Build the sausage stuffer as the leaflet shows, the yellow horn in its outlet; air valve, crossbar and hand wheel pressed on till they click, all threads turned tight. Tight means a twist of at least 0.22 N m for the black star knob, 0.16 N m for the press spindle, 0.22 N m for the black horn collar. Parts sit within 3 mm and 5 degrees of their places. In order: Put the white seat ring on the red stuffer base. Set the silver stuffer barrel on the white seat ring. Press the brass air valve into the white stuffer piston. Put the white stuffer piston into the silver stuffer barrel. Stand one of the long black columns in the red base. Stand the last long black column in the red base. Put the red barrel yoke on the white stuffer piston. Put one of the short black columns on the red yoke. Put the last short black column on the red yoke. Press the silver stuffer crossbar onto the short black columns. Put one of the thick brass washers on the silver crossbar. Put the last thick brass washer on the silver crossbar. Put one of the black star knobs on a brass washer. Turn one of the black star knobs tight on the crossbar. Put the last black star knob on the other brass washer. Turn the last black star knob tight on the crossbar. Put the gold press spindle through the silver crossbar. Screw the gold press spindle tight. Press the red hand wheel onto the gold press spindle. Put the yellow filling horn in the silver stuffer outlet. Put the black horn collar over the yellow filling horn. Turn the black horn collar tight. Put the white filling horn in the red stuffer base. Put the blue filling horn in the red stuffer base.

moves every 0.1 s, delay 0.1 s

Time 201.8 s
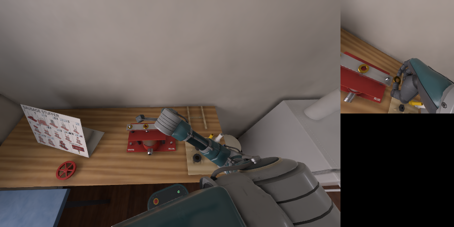C556 R487637328492600500507501600010t518529607i518563609m506545564r490542558l478541553e556629277

R495514499
R499511498
R500503499
hold
hold
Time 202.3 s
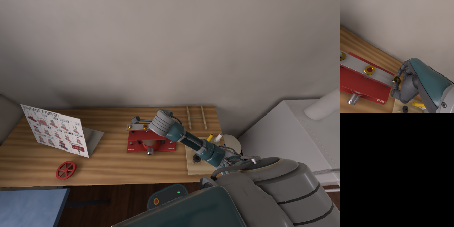C556 R485641329492600500507501600010t518529607i518563609m506545564r490542558l478541553e556629275

hold
hold
R500499498
R500499497
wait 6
R499500499501500499500
